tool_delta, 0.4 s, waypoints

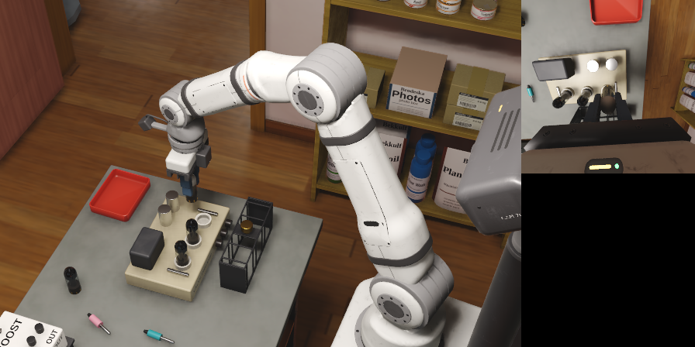R -146 1169 1069, 0 100 0, 31 0 95, 24. Base. Camera 2162, 0 73 69, 100 0 0

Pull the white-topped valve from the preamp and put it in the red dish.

R644526505500500500476 B500500500
